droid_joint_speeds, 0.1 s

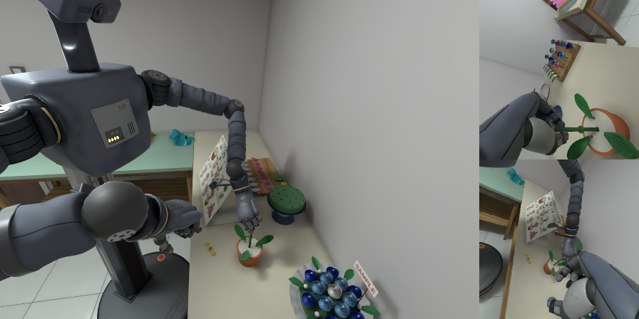R joints 87 62 -85 112 115 -65 -45, 440 -180 404, 0 1 -100, 0 100 1, 17, tips 15 24 124, 16 69 125, 6 43 74, -10 40 66, -21 39 60. L joints 66 43 -101 104 29 -33 15, 529 102 181, 39 13 -91, -37 93 -2, 0, tips 15 -36 124, 16 -56 126, 6 -43 69, -10 -41 61, -22 -40 55. Torso joints 869. Base. Camera 664 -408 802, -30 79 -53, 92 38 5

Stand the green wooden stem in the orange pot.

[0.00, 0.00, 0.00, 0.00, 0.00, 0.00, 0.00, 0.82, 0.000, 0.000, 0.000, 0.000, 0.000, 0.000, 0.000, 0.000, 0.000, 0.000, 0.000, 0.000, 0.000, 0.000, 0.000, 0.00, 0.00, 0.00, 0.00, 0.00, 0.00, 0.00, 0.98, -0.001, 0.014, 0.001, -0.001, -0.014, 0.001, 0.000, 0.000, 0.000, 0.000, 0.000, 0.000, 0.000, 0.000, 0.000, 0.000, 0.000, 0.000, 0.00]
